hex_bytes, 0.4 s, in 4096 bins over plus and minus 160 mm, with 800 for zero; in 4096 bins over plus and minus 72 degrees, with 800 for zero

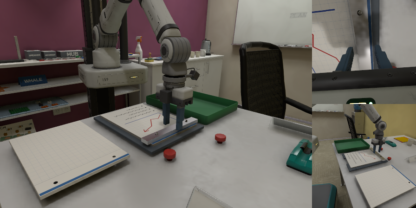R 56 264 592, 0 100 0, 68 0 -73, 44. Base. Camera 318, 0 32 95, 100 -1 0

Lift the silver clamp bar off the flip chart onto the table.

7FE7FF8A08008008009A3800800800
